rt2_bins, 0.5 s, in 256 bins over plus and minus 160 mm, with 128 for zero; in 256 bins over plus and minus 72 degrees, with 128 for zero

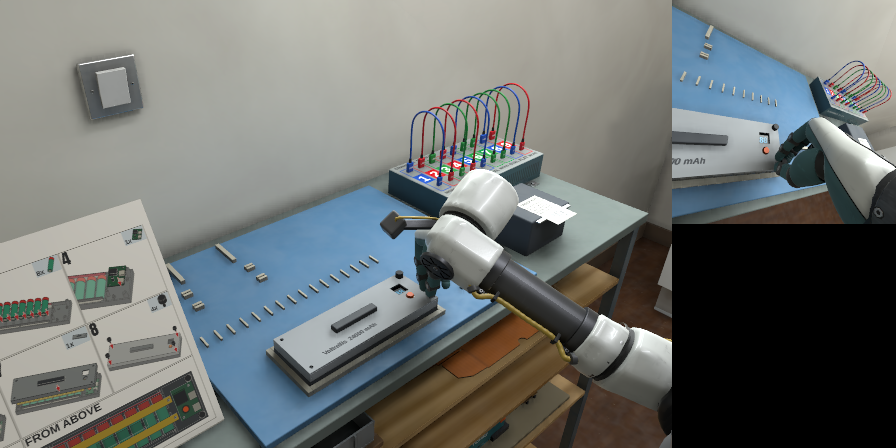R 459 -331 68, 1 0 -100, 64 -77 0, 2, tips 15 39 124, 21 54 125, 3 59 126, -13 50 122, -28 52 110. Base. Camera 219 334 595, 45 -73 -51, -86 -51 -1

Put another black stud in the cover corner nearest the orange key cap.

0 129 128 125 128 128 128 254 128 128 128 128 128 128 128 128 128 128 128 128 128 128 128 128 128 128
